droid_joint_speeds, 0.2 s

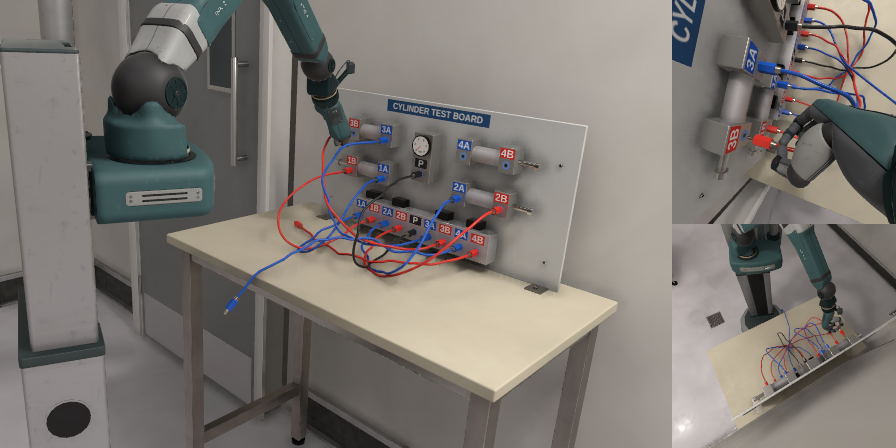R joints -37 41 91 18 134, 598 420 1112, 34 80 -49, 20 -57 -79, 0, tips 18 36 107, 19 50 108, 7 45 62. Torso joints 795. Base. Camera -115 -1030 1396, 42 85 -31, 90 -43 5

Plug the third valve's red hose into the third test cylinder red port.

[0.01, 0.06, -0.08, 0.03, -0.01, 1.00, 0.000, 0.000, 0.000, 0.000, 0.000, 0.000, 0.000, 0.000, 0.000, 0.000, 0.000, 0.000, 0.00]
